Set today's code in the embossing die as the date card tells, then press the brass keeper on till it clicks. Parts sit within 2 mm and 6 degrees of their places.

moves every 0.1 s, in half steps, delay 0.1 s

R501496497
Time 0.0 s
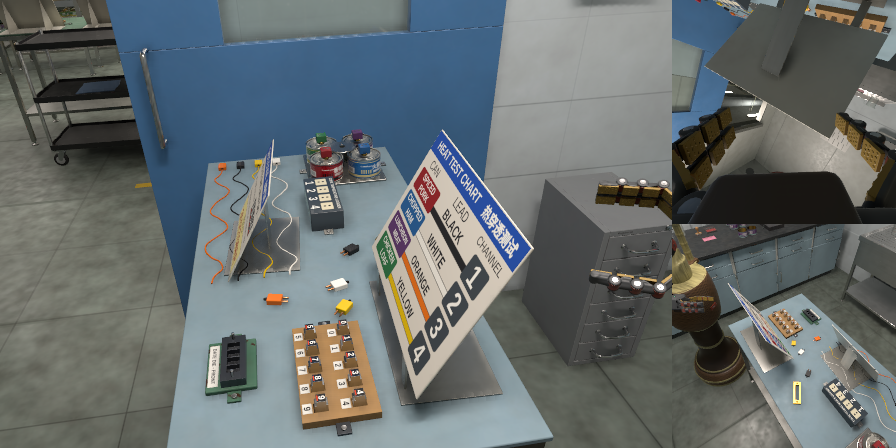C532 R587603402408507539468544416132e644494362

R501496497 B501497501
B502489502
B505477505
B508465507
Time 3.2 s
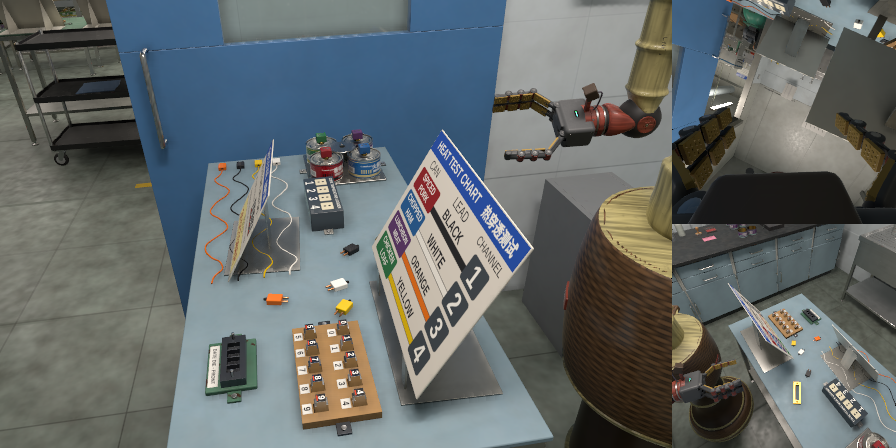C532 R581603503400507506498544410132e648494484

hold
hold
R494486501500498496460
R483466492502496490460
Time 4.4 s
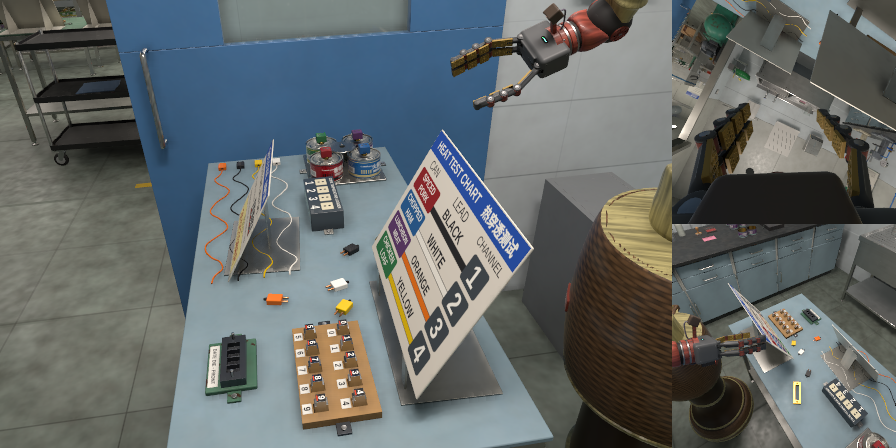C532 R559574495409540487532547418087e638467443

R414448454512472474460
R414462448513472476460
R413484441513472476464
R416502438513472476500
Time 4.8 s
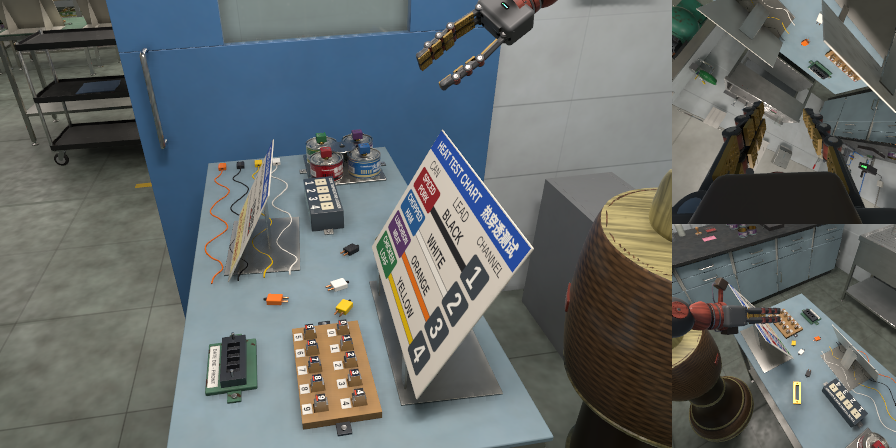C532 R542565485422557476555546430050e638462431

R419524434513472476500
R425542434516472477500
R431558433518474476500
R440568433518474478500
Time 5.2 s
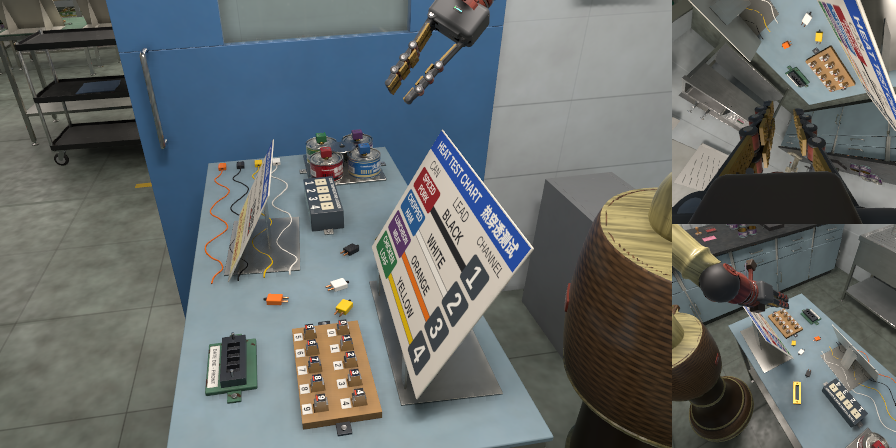C532 R525571472438572469574541447028e632462433

R447576434518476481500
R452582436518478483500
R458588438520480486500
R463590440524482489500
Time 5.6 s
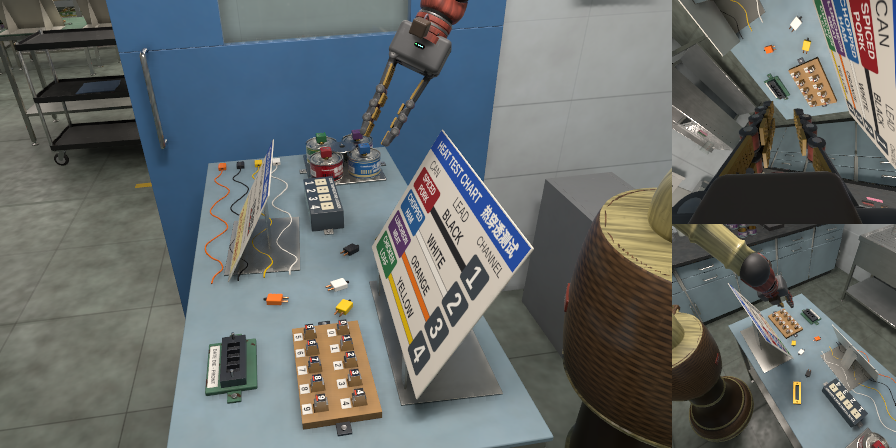C532 R514586460454584471587536465028e620464437

R468594442524482491500
R471594443522482490500
R475596441522480485500
R477598442520480482500
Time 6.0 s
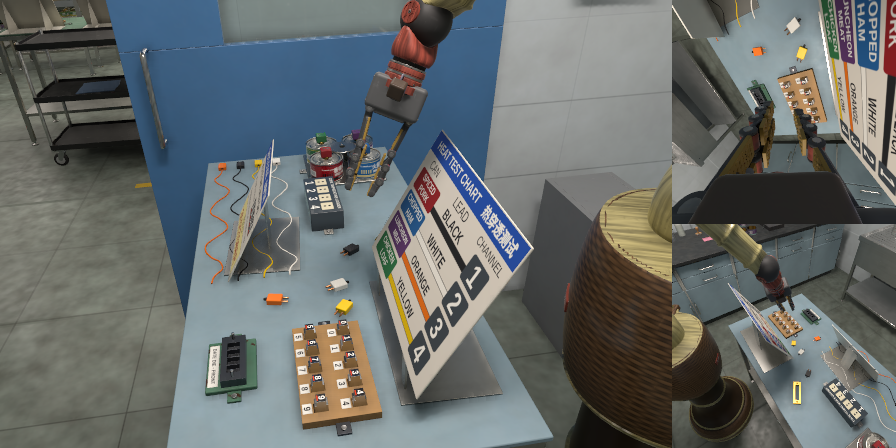C532 R506604448463591480593533482028e606469436

R480598443521480479500
R482596447519482475500
R484590448520482473500
R488588450518484472500
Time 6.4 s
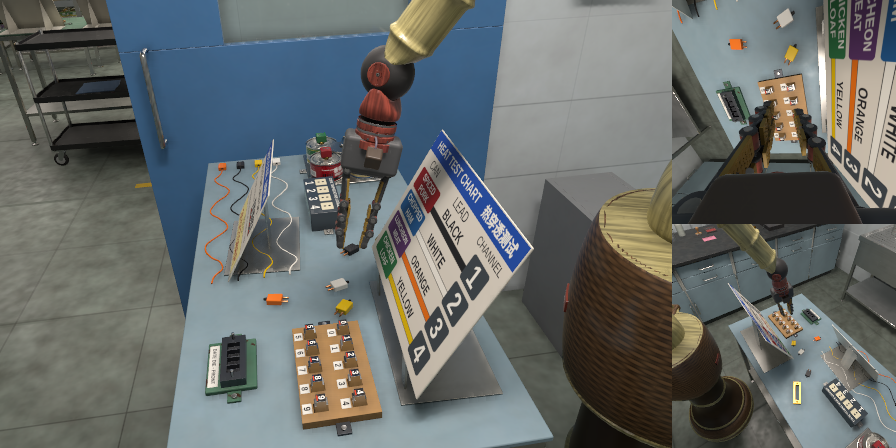C532 R501624436481598490598519499028e586477432

R491588451516484473500
R491590451511484477500
R492590455507488488500
R493586461503492496500
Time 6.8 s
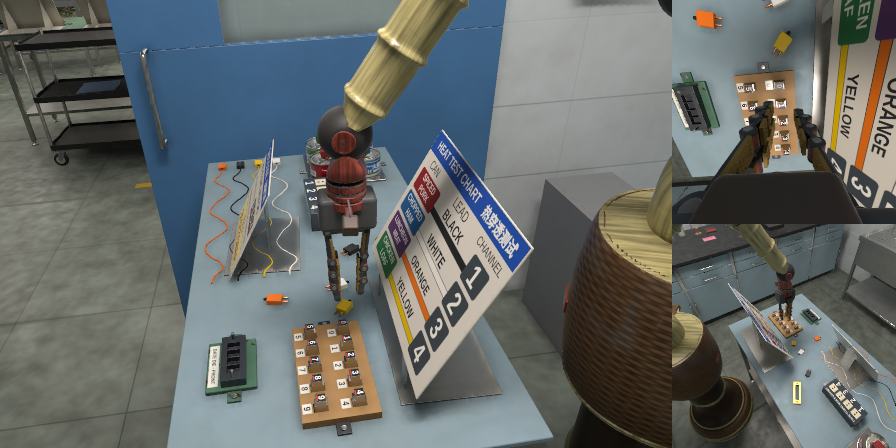C532 R498643426500600499599500511028e567491425

R499568474501494502500
R500544487
R503520496
hold
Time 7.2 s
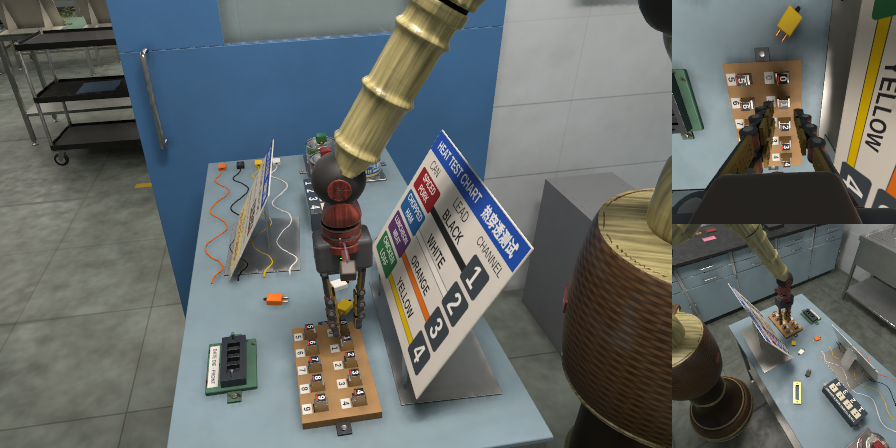C532 R497656421501600501599499515028e559501421

hold
hold
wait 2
R504492503
hold
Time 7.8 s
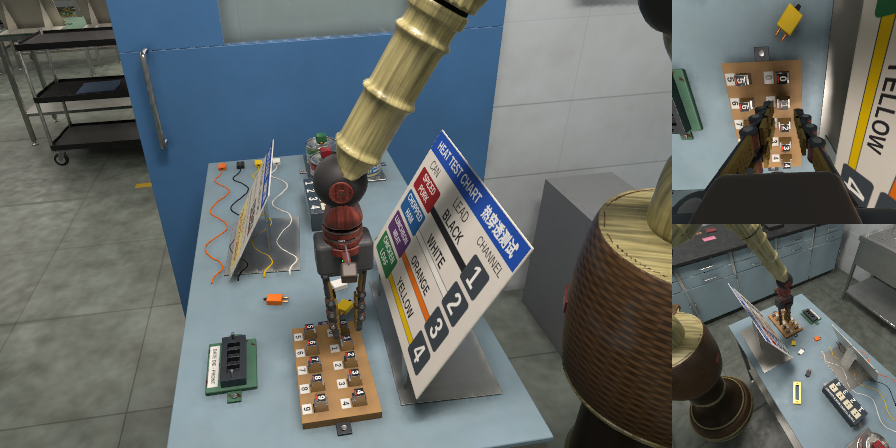C532 R497656421500600500599500514028e558502421

hold
hold
hold
R501506502
R502518504
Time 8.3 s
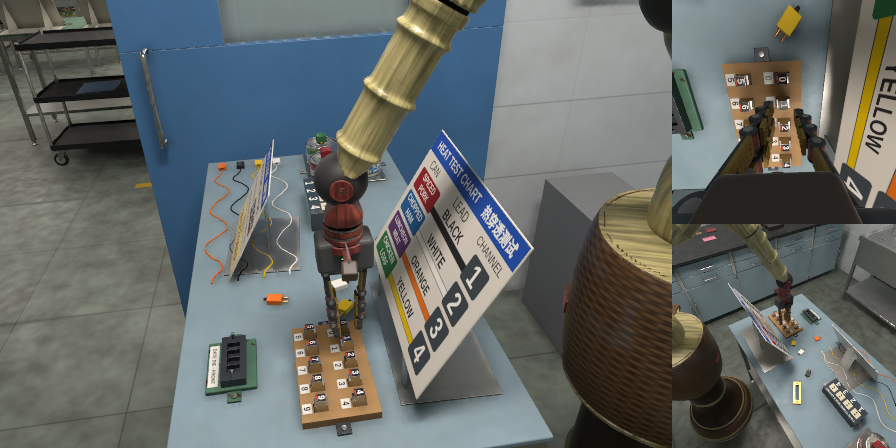C532 R497656421500600500599500514028e558501421

R503530505
R501532506
R503530505
R502522504
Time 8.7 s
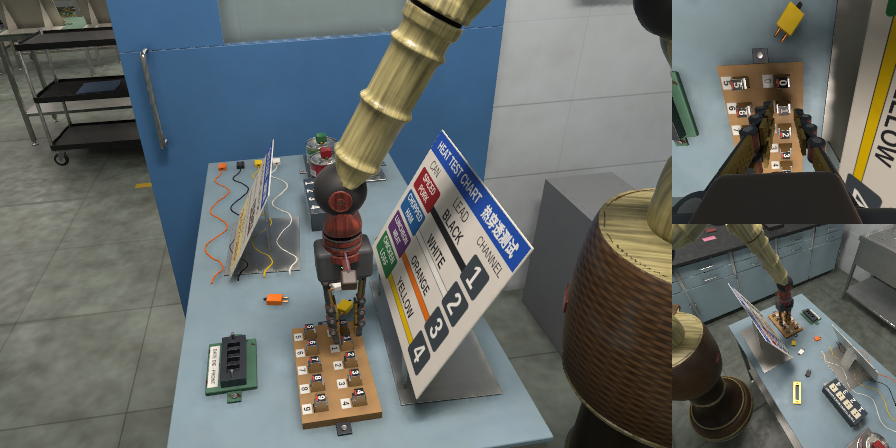C532 R497661422500600500599500514028e556505422

R503510501
R504502500
hold
R503496501498500501481
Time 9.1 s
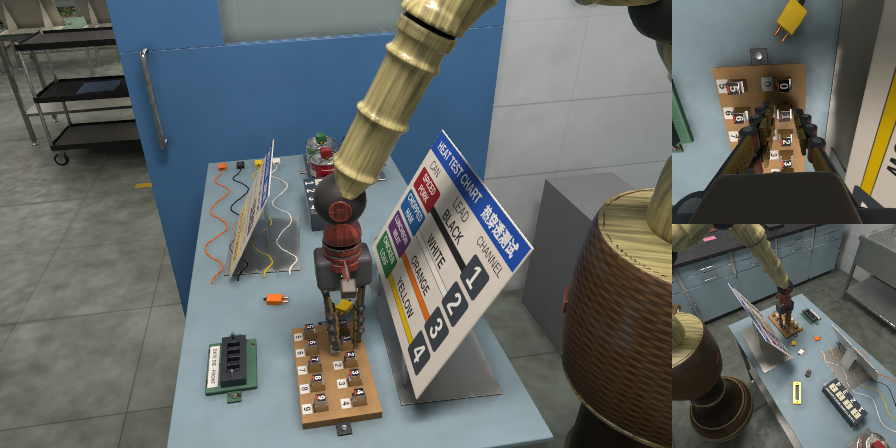C532 R497665422500600500599500514028e554507422

R503496501
hold
hold
hold
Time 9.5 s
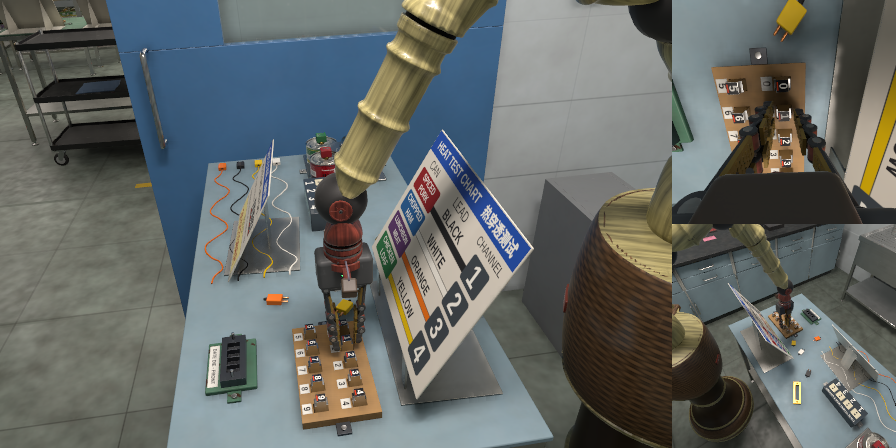C532 R497665422500600500599500514028e554507422

hold
hold
hold
hold
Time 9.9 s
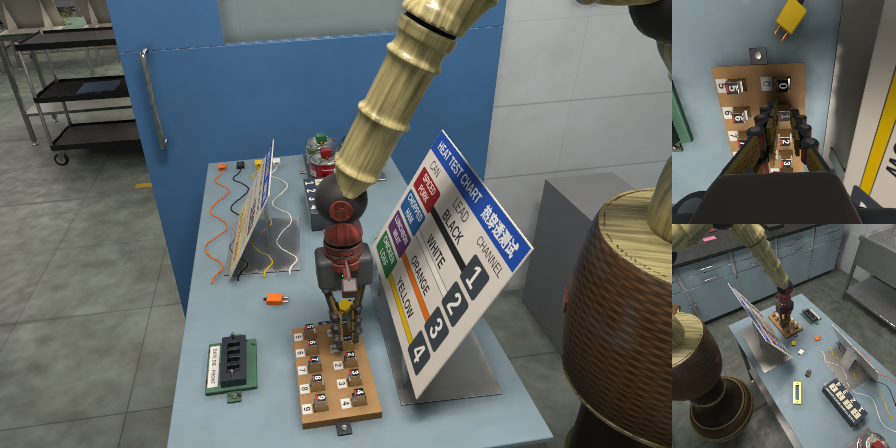C532 R497665422500600500599500514016e554507422

hold
hold
hold
R503482501
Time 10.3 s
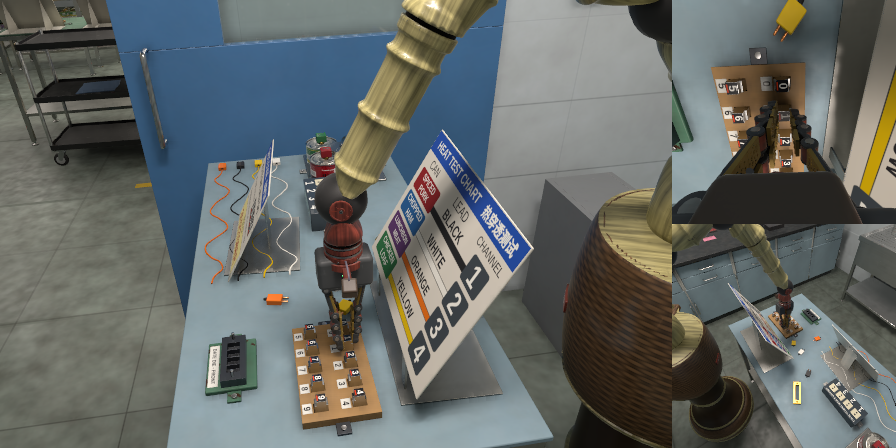C532 R497665422500600499599500514016e554507422

R501464502
R489436501
R474424501
R438436500
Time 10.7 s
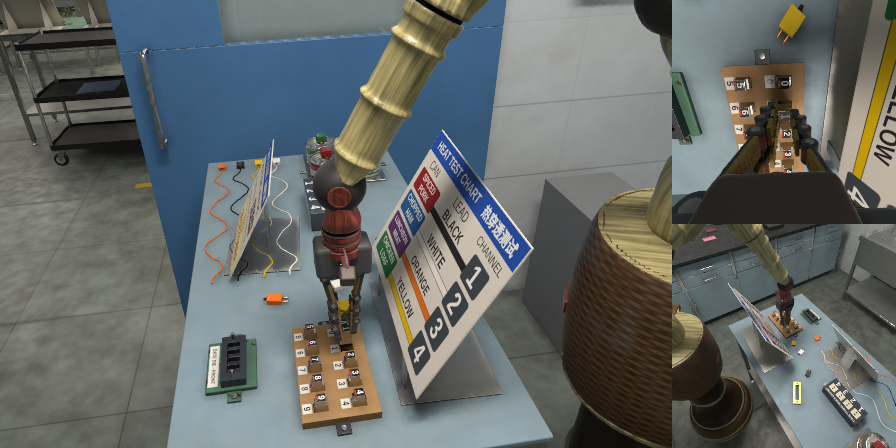C532 R495657422499600500599501514016e557504422

R410466500
R392490500
R388496502
R390496501
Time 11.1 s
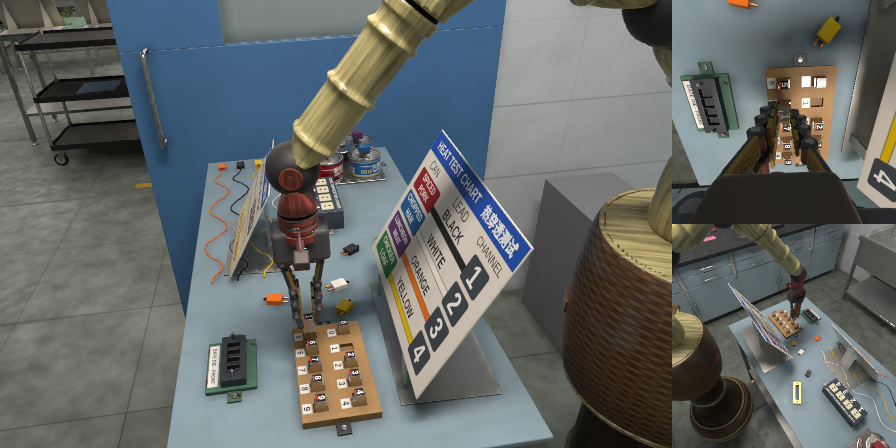C532 R477651422501600500599499514016e553507422

R394494501
R396494500
R399496501
R419510502
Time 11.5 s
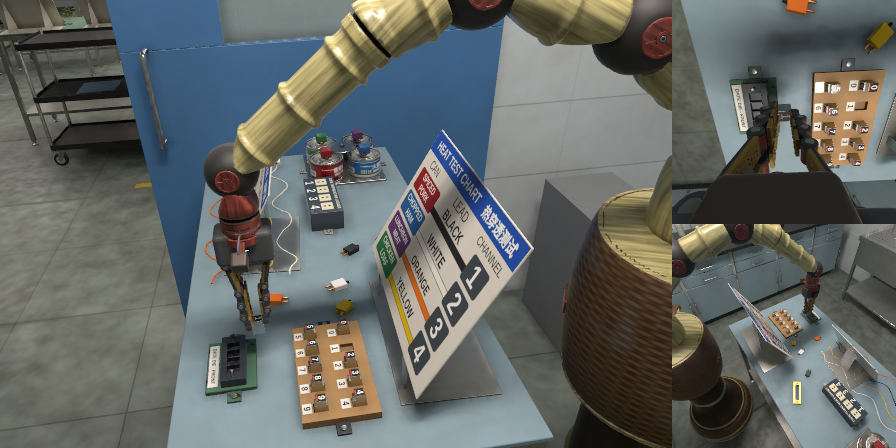C532 R455651422501600500599499514016e543521422

R445526501
R476534500
R496530500
R505516502
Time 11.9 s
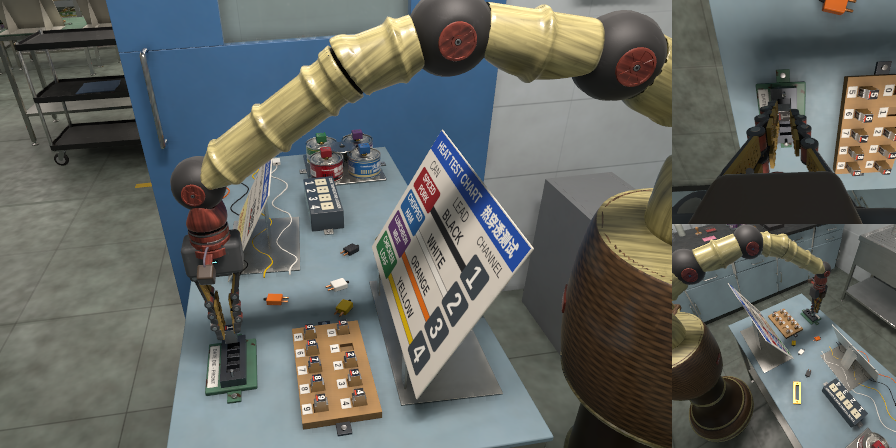C532 R444657422501600500599499514016e537535422

R505504502
hold
hold
hold
